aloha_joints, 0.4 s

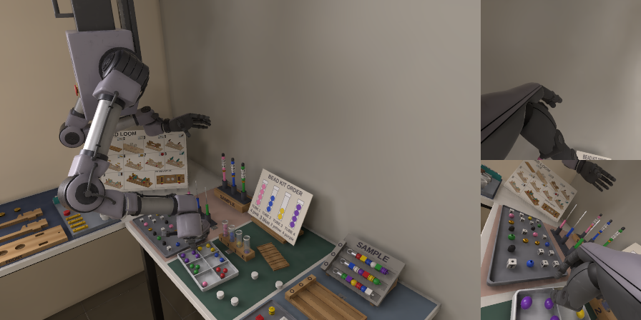R joints -40 26 110 74 -49 -80, 175 -247 795, 6 19 -98, 48 86 20, 9, tips 14 29 125, 22 64 126, 5 43 74, -11 40 66, -27 38 59. L joints -37 6 140 77 -29 -4, 344 107 1104, 40 -89 -22, -88 -30 -37, 96, tips 15 12 123, 26 -105 124, 5 -106 125, -16 -106 121, -40 -102 103. Torso joints 585. Base. Camera -98 -1221 1560, 39 82 -41, 90 -44 -3
[-0.651, 0.103, 2.439, 1.350, -0.500, -0.071, 1.00, 0.015, 0.012, 0.123, 0.026, -0.105, 0.124, 0.005, -0.106, 0.125, -0.016, -0.106, 0.121, -0.040, -0.102, 0.103, -0.700, 0.457, 1.918, 1.298, -0.857, -1.401, 0.09, 0.014, 0.029, 0.125, 0.022, 0.064, 0.126, 0.005, 0.043, 0.074, -0.011, 0.040, 0.066, -0.027, 0.038, 0.059, 0.585, 0.000, 0.000, 0.000]

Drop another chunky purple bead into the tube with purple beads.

[-0.651, 0.103, 2.439, 1.349, -0.501, -0.071, 1.00, 0.015, 0.012, 0.123, 0.026, -0.105, 0.124, 0.005, -0.106, 0.125, -0.016, -0.106, 0.121, -0.040, -0.102, 0.103, -0.710, 0.483, 1.913, 1.330, -0.840, -1.416, 0.10, 0.014, 0.029, 0.125, 0.022, 0.064, 0.126, 0.005, 0.043, 0.073, -0.011, 0.040, 0.066, -0.027, 0.038, 0.059, 0.585, 0.000, 0.000, 0.000]
